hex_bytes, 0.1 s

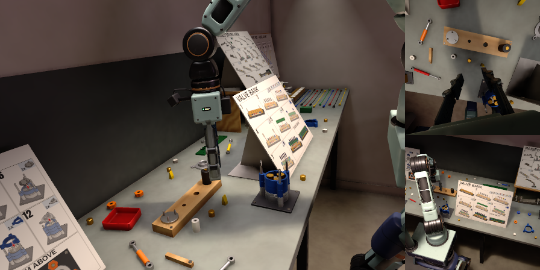R -2 274 589, 0 100 0, 7 0 100, 54. Base. Camera 411, -4 31 95, 99 12 0

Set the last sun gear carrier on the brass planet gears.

8C87B08337FC7F28E49BB800800800
